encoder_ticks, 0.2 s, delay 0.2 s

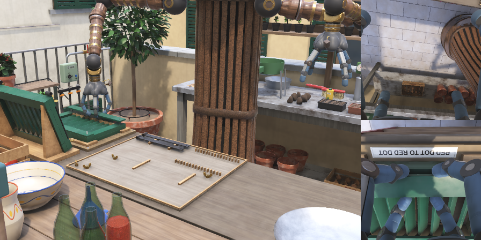R joints 99 96 -141 116 68 -43 -6, 295 -617 85, -1 -1 -100, 86 51 -1, 61, tips 0 -40 178, 40 -1 178, -2 40 178, -41 2 178. L joints 105 82 -83 130 88 -101 154, 395 549 405, 0 0 -100, 63 -77 0, 195, tips 0 110 179, 110 0 179, 0 -110 179, -110 0 179. Torso joints 554. Base. Camera 2085 582 728, -89 -35 -31, -37 93 1
3171,3137,442,3366,2822,1560,1974,61,0,-40,178,40,-1,178,-2,40,178,-41,2,178,3238,2975,1105,3527,3048,898,3801,195,0,110,179,110,0,179,0,-110,179,-110,0,179,554,0,0,2048

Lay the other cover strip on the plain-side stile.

3172,3136,442,3362,2825,1560,1975,45,-1,-29,174,27,9,173,9,26,173,-26,-8,172,3238,2975,1105,3527,3048,898,3801,195,0,110,179,110,0,179,0,-110,179,-110,0,179,554,0,0,2048
